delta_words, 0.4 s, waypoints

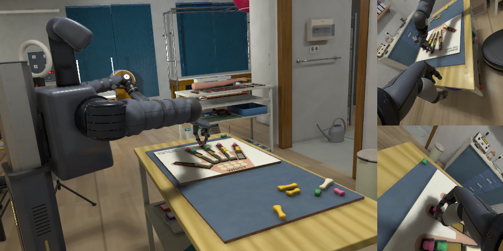R 37 413 1408, 0 100 0, 94 0 35, 4, tips 16 32 124, 16 57 125, 6 45 63, -11 43 56, -22 42 51. L -278 301 1583, 0 100 0, -79 0 61, 20, tips 15 -23 125, 15 -71 126, 7 -44 74, -10 -41 66, -21 -39 60. Base. Camera 463, -2 23 97, 100 8 0

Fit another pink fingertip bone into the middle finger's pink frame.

R down 11 away 1 close 4t501511497i501490497m500500500r500500500l500500500 L right 0 close 1t500500500i499499500m500500500r500500500l500500500 B500500500
